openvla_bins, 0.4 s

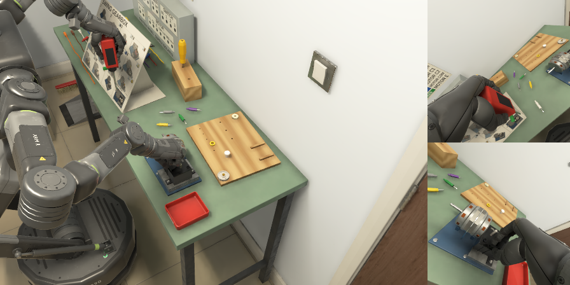R -138 67 1185, 4 67 74, 87 -39 31, 3, tips 15 36 124, 24 54 126, 6 55 125, -10 40 59, -21 40 53. L -339 -289 1244, -3 69 73, -93 24 -26, 36, tips 15 -20 124, 21 -70 125, 4 -71 125, -13 -68 121, -27 -67 109. Base. Camera 992, 3 -69 -72

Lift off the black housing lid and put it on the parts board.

129 119 119 128 128 128 0 128 128 128 128 128 128 128 128 128 128 128 128 128 129 127 128 128 128 128 128 128 55 128 128 128 128 128 128 128 128 128 128 128 128 128 128 128 128 128 128
